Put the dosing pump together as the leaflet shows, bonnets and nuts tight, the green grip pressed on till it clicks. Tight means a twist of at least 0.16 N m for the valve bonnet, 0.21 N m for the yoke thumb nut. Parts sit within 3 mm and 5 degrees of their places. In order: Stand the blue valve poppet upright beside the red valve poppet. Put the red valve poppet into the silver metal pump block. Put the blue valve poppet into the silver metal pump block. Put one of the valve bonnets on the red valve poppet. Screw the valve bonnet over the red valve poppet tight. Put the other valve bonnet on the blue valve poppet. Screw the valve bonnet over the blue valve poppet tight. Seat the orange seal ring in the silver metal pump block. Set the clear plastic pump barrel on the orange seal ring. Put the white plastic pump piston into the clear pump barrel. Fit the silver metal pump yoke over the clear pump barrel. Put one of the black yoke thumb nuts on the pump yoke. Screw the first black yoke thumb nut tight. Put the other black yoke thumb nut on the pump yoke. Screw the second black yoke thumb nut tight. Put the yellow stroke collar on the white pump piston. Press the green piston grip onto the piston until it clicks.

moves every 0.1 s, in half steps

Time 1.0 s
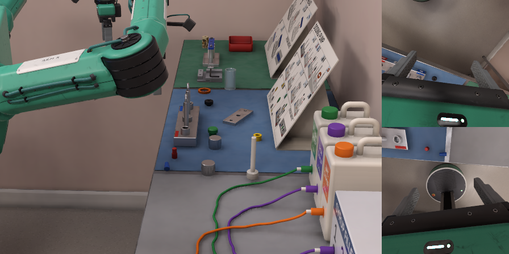C523 R478629621500600499522500402110e476585528 L437631723500600500479500598110e362591776

R497498497 L497498497
B503502494
B510506480
B519511462
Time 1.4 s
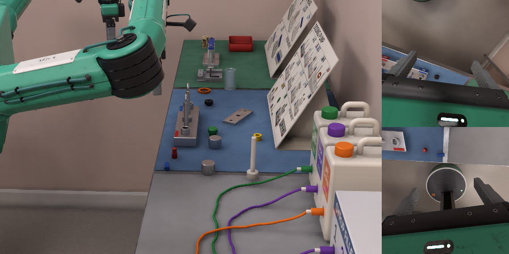C523 R479629618500600499518499402110e476585527 L443630722501600500483500598110e367591777

B526515448
B530517441
B529517442
B524514450
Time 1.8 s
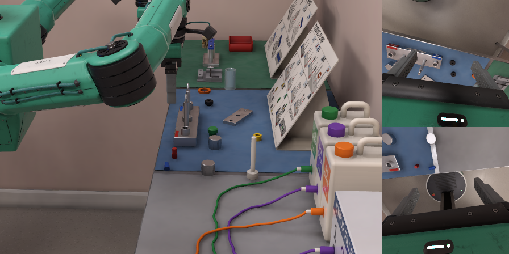C523 R491630607499600499502499400110e471585517 L472631715500600500499500600110e403591781

R491496495 L491494495 B516509466
B507504485
hold
hold
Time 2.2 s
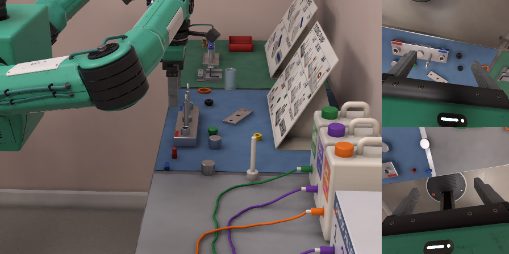C523 R491629602499600500497500400110e468585513 L477630711500600500503500600110e416591781

hold
hold
hold
hold
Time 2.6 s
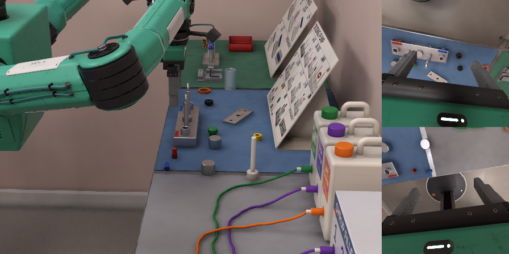C523 R492629603499600499497499400110e468585513 L478631712500600500503500600110e417591781

hold
hold
hold
R498500499500502500496
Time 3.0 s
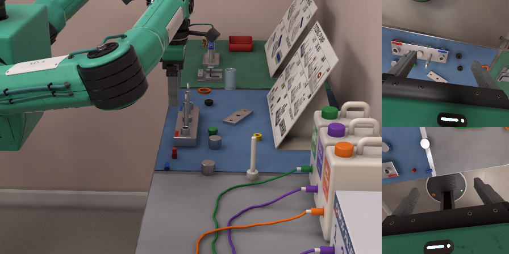C523 R492629603499600499497499400107e468585513 L477631712500600500503500600110e416591781

R497508503500508497500
R495518512497518495488
R494534523492536491500
R490548534489552488483
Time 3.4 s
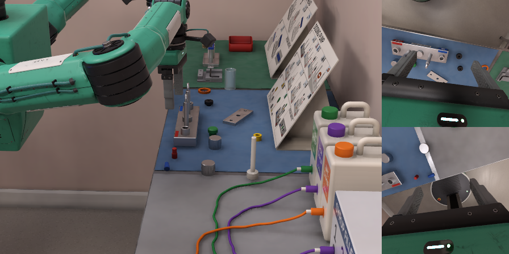C523 R491635606504600495478496402083e469585516 L477631712500600500503500600110e416591781

R490564544486568483500
R486576551483580480483
R485582555483586480500e537494606
R484582554483586480482e535504612
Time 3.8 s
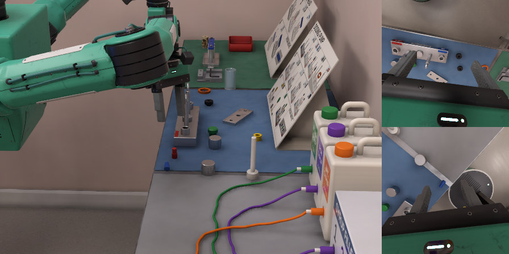C523 R489651617509597478428491431049e476583534 L477631712500600500503500600110e416591781

R482580553483586480500e530516614
R481578552483586480488
R483568546484576482500
R485560537484562484500
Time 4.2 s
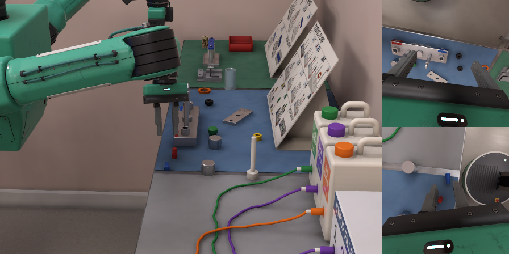C523 R485667628504592461402497483030e482588557 L477631712500600500503500600110e417591781

R490558518479536488500
R496558502474514494500
R498546493476502498500
R498532493483498499500
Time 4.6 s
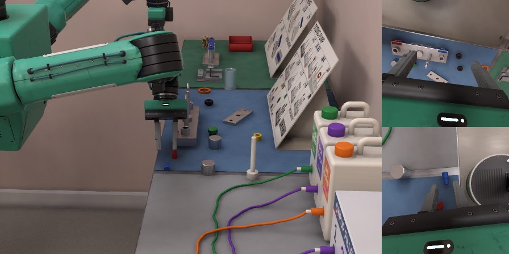C523 R484678629503584446400500494030e483594571 L477631712500600500503500600110e417591781

R498514496491498498500
hold
hold
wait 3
R497498497
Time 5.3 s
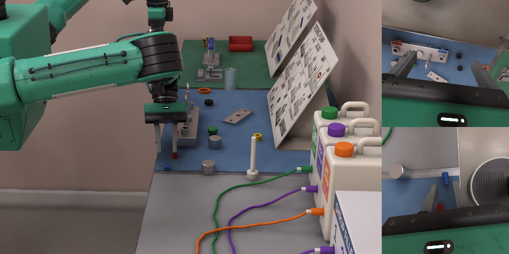C523 R484679629504583444400500493030e483595574 L477631712500600500503500600110e417591781

R495498496
hold
hold
hold
R499506492
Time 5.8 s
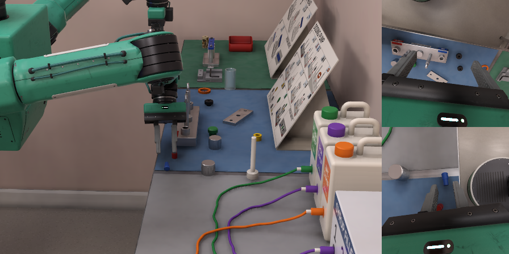C523 R484679629504583444400500493030e483595574 L477631712500600500503500600110e417591781

R497514485500502500500
R498522477
R498528475
R499526479
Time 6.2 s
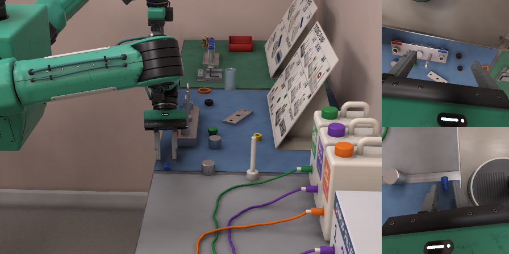C523 R484683625504583444400500494030e483597571 L477631712500600500503500600110e417591781

R499518486
R498508493
hold
R497498497
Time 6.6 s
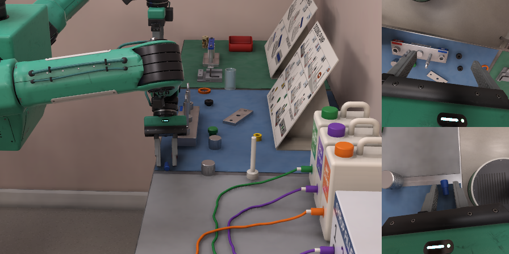C523 R484686623504583444400500494030e483599570 L477631712500600500503500600110e417591781

R497498497500500500470
hold
hold
hold
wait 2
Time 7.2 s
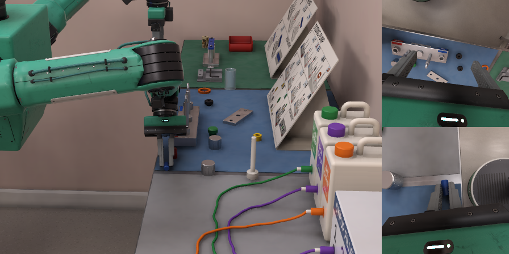C523 R484686623503582444400500494014e483599570 L477631712500600500503500600110e417591781

R500484497
R500470497503500500500
R503464500520500501500
R506470502540500502500
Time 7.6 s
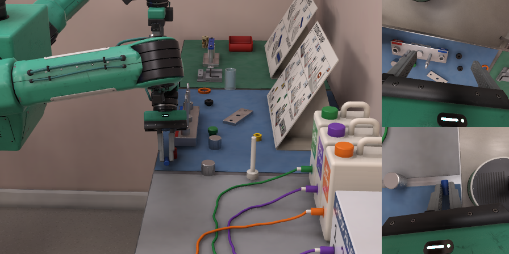C523 R485681624503585448400500494014e483596566 L477631712500600500503500600110e417591781

R513478503563500503500
R516486508581500505500
R519490511591500506500
R518494513593500504500e456578328
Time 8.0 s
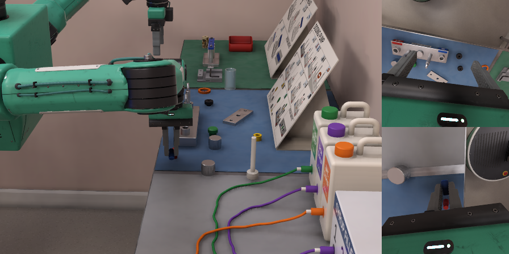C523 R488678626500600499400500494014e480601535 L477631711500600500503500600110e417591781

R518498513593500504500e441598342 Le503502500
R518502513593498504500e431616364
R516504508590500504500e423624386
R513506506580500504500
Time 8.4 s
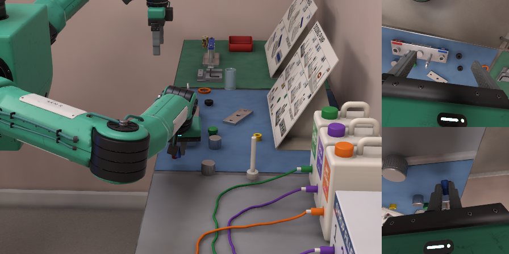C523 R492678628496580559400500493014e467622507 L477631712500600500503500600110e416591781

R512508502561500501500
R510512500541502500500
R506520499522502502500
R500526500507500501500
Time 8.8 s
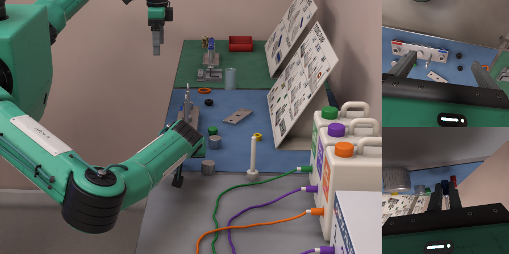C523 R494681629495557582400500494014e458639499 L477631712500600500503500600110e416591781

R500518500
hold
hold
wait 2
R497502500
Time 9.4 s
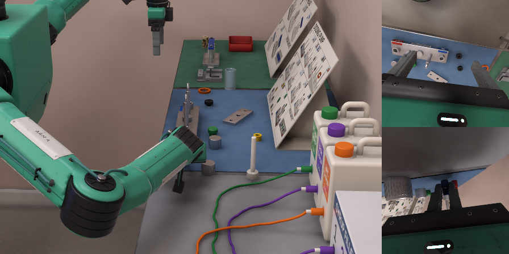C523 R494683629495557582400500494014e457641500 L477631712500600500503500600110e417591781

R498504499
R497506497
R497504497
R498504499
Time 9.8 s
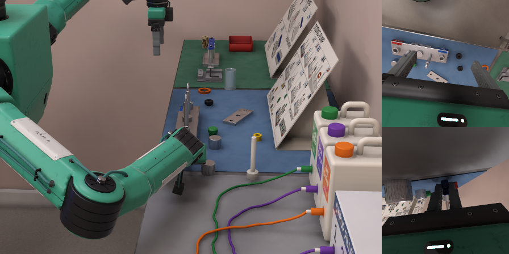C523 R494684629495557582400500494014e457641500 L477631712500600500503500600110e417591781

R498498499
hold
hold
hold
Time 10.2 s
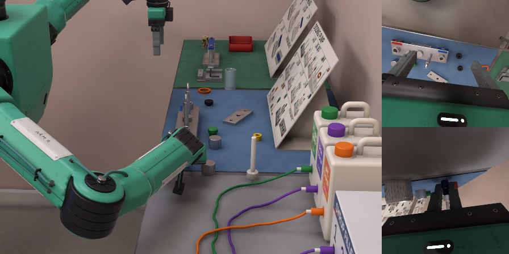C523 R494684629495557582400500494014e457641500 L477631712500600500503500600110e417591781

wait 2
R497498500502500501517
R497496497 L498500496500500500497
R499488489 L500504487500498500500
R498478477 L500512474500496500491
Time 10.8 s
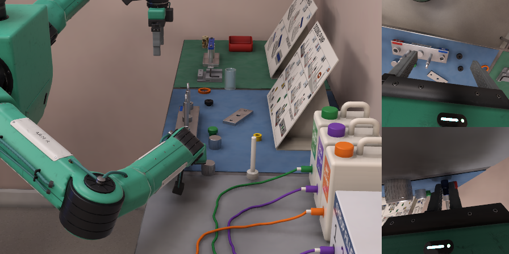C523 R494683628494557582400499494014e457641499 L477631711500600500503500600107e417591781

R498466465 L504522454500492500500
R500458453 L508532437500488500488
R498458446 L512544416500484500500
R492462441496500499500 L515552403500480500487e585458448
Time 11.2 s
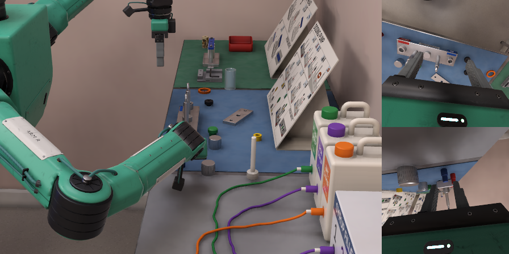C523 R495677621495557582400500494031e452637493 L479637701500600500496500600086e428586776

R486468429481500497500 L517556398500480500500
R481470414466500498500 L516556396500480500488
R473470397457500498500 L516556396498478499500
R471466385454500499500e459426456 L517556398498478499487
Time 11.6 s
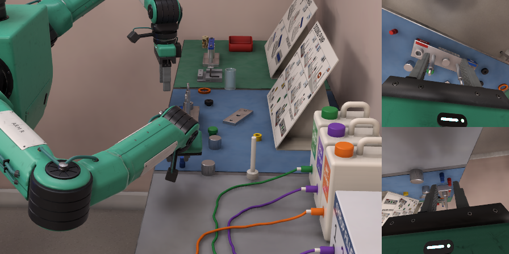C523 R491670602496572569400500494031e445625484 L484650677499600500479499598061e448580761

R467464377454500499500e452432458 L517556398498480499500
R468462375454498499500e451438462 L516556396498480499488
R468464375454498499500 L517558398498480499500
R470462376453500497500 L518554403498480499492e571510398
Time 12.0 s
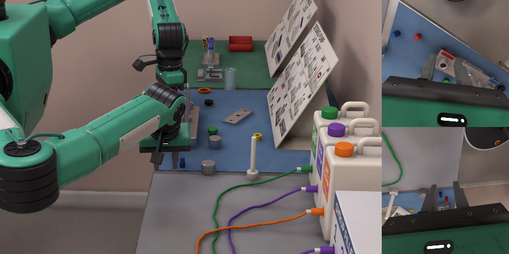C523 R486662576498590543400501493031e434613475 L488663655499600500465499594036e466580741

R469460378452500499500 L516546415498482499500
R469460381454500499500 L512538432500486497500
R472466396462500499500 L507530457498490499500
R476472416466500500500 L504520477
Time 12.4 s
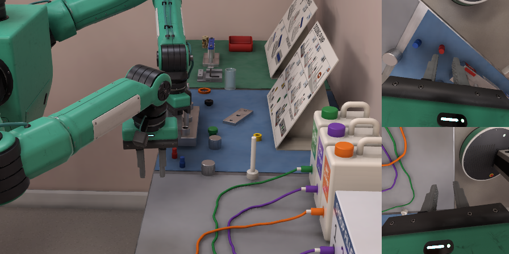C523 R480655551500599514400501494031e424607470 L491672640500600500455499590028e476583726

R483478442476500501500 L501510493498498499500
R491484464484500500500
R494492482492500501500
hold
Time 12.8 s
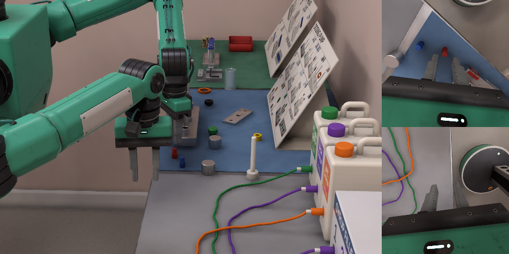C523 R478652542500600501400500494031e420606469 L491673639500600500455500589028e477584725

hold
hold
hold
hold
R498498506 L496496505
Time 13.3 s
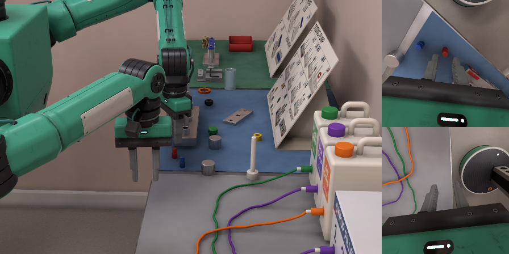C523 R478652542500600501400500494031e420606469 L491673639500600500455500589028e477584725

hold
hold
hold
hold
L497508500
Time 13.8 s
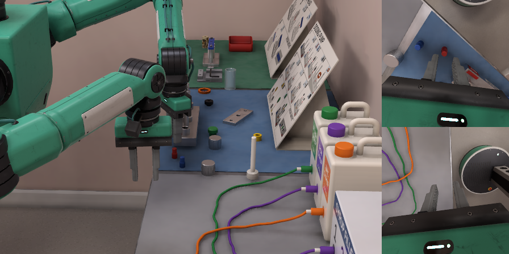C523 R478652542500600501400500494031e421606469 L491673639500600500455500589028e477583725

L498516499
L498526499
L498532499
L497528500
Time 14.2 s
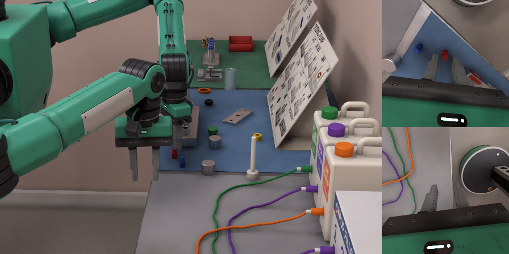C523 R478652542500600501400500494031e421606469 L491678638500600500455500589028e478586724

L499518502500500500500
L499510502
hold
hold
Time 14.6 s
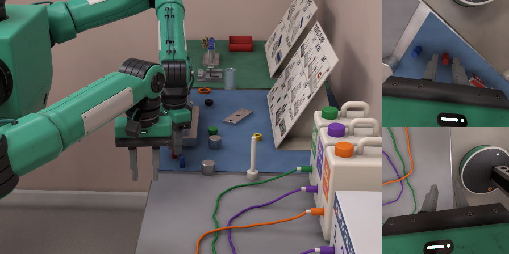C523 R478652542500600501400500494031e421606469 L491681638500600500455500589028e479588723

L496498502500500500472
hold
L499498502
hold
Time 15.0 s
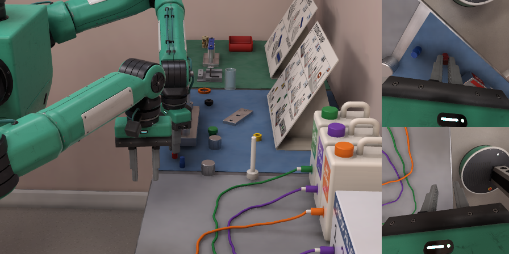C523 R478652542500600501400500494031e421606469 L491681638500600500455500589011e479588723

L499498502
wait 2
L497484503e497488500
L499468507e492478506
L503448521
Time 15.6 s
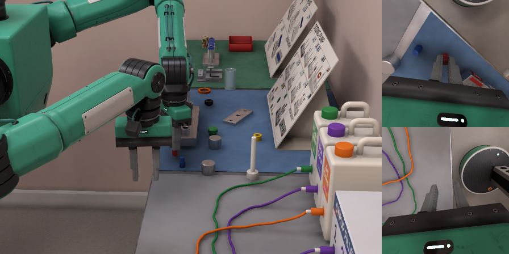C523 R478652542500600501400500494031e421606469 L491678639500600500455500589011e478586723

L509436539
L518430567
L522434586500498500500
L522456589e452490574
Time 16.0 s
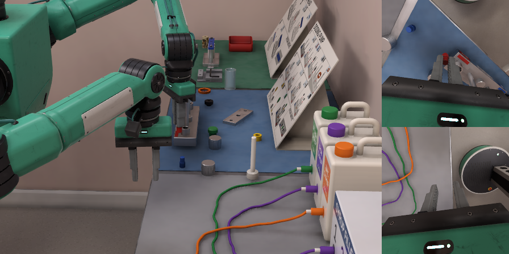C523 R478652542500600501400500494031e421606469 L494666648500600500455500589011e470581737

L520482579e461498556
L515504551
L507514526
L502514510
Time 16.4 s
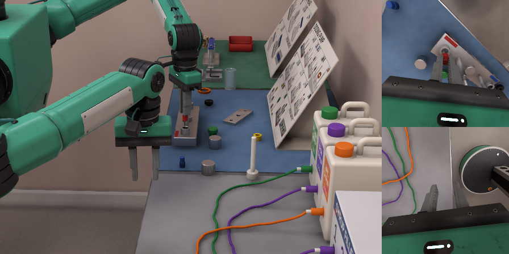C523 R478652543500600501400500494031e421606469 L498663663500600500454500589011e464581745

hold
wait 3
L497498500
hold
hold
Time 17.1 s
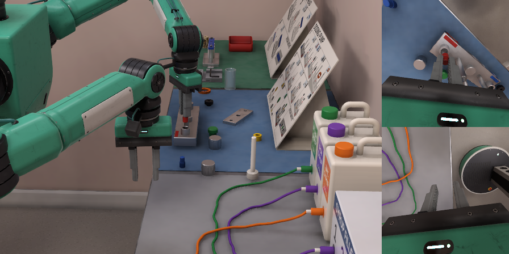C523 R478652542500600501400500494031e421606469 L498664663500600500454500589011e464582745

L498500499
L498504499
L497508497
L496510499502500501500
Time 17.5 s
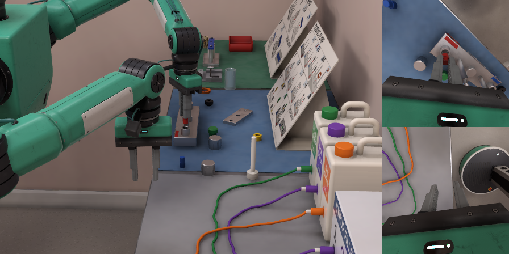C523 R478652542500600501400500494031e421606469 L498666662500600500454500589011e465582745

L496510499
L498508499
L497508500
L497510500
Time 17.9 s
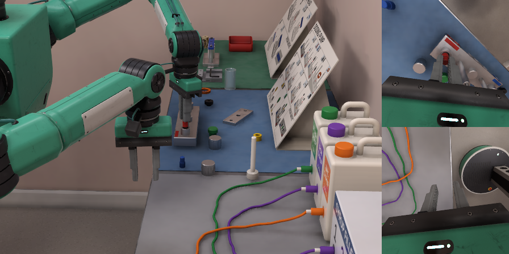C523 R478652542500600501400500494031e421606469 L498668662499600501454499589011e466583744

L497510500
L499510502
L499510502
L497514500
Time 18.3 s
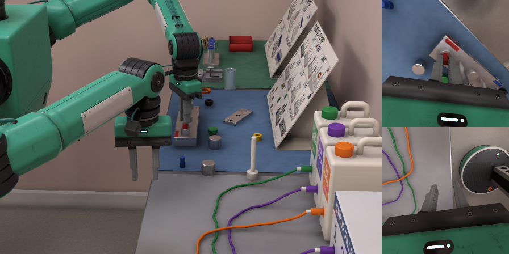C523 R478651543500600501400500494031e421606469 L498669662500600501454499589011e466584744

L497518500
L497512500
L497508500500500500500
L497508500
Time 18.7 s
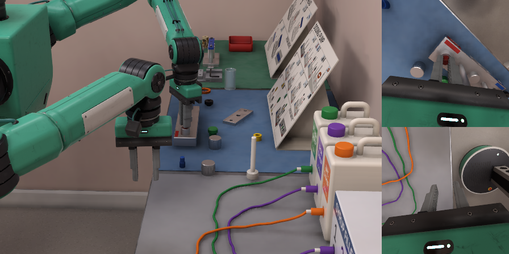C523 R478652542500600501400500494031e421606469 L498672662499600502454498589011e467585743

L497508500
hold
hold
hold
L497498500500500500512
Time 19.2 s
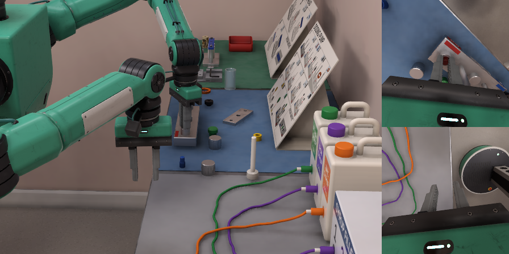C523 R478652542500600501400500494031e421606469 L498673662499600502454498589011e467586743

hold
hold
hold
L499490502
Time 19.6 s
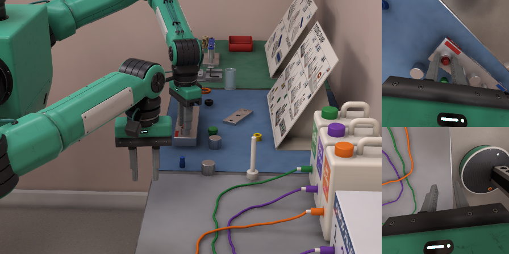C523 R478652542500600501400500494031e421606469 L498673662499600502454498589023e467586743

L499476502
L498466483e503480487
L497462453e518478463
L495474418498500499503e536482431
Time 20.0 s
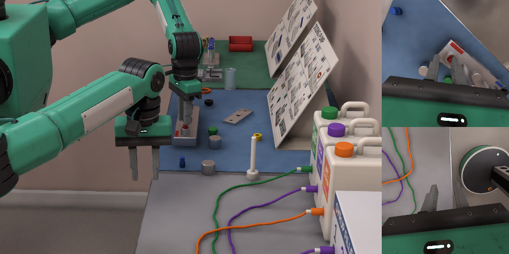C523 R478651543500600501400500494031e421606469 L498666655499600501454499589025e468582740

L494498391e551494404
L495518387e553506396
L495526400498500499500e544514406
L494524425e532518430
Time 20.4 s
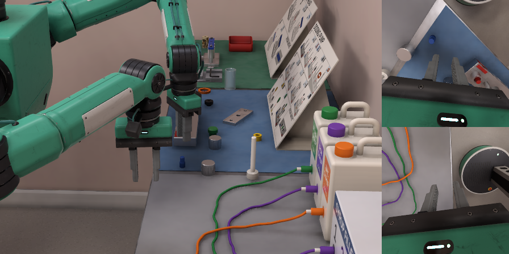C523 R478652542499600501400500494031e421606469 L497670635500600501454499589026e478582720

L495520456e520514454
L497514479
hold
hold
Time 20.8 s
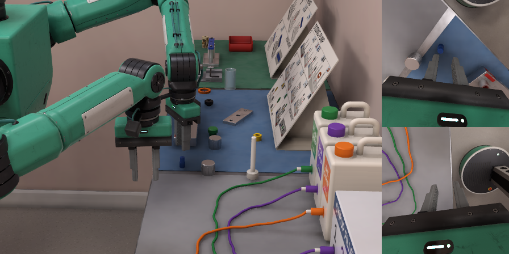C523 R478652542500600501400500494031e421606469 L497673628500600500454500589026e481584714

hold
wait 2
L499498504
hold
hold
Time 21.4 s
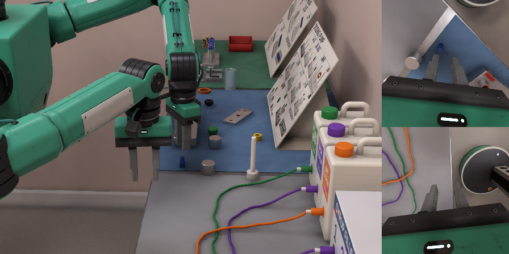C523 R478652542500600501400500494031e421606469 L497673629500600500454500589026e481584714

hold
L496500492
L497506482
L497522482
L496534489
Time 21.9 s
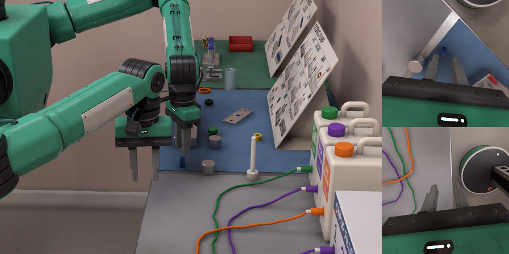C523 R478652542500600501400500494031e421606469 L497675626500600500454500589026e482585711

L495534496
L497524500
L497512503
L497504503
